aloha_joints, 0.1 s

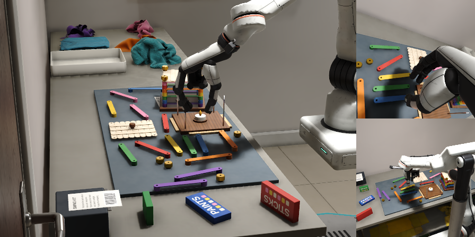R joints -24 5 107 -56 63 60, 607 139 136, 0 1 -100, 84 -55 -1, 42, tips 22 35 177, 34 98 178, 9 98 178, -14 57 94, -30 56 84. Torso joints 374. Base. Camera 981 1706 711, -18 -92 -36, -98 20 0
[-0.426, 0.088, 1.861, -0.972, 1.093, 1.053, 0.31, 0.022, 0.035, 0.177, 0.034, 0.098, 0.178, 0.009, 0.098, 0.178, -0.014, 0.057, 0.094, -0.030, 0.056, 0.084, 0.374, 0.000, 0.000, 0.000]

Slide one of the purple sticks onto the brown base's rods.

[-0.540, 0.278, 1.673, -1.066, 1.325, 1.249, 0.31, 0.022, 0.035, 0.177, 0.034, 0.097, 0.178, 0.009, 0.098, 0.178, -0.014, 0.057, 0.093, -0.030, 0.056, 0.084, 0.374, 0.000, 0.000, 0.000]
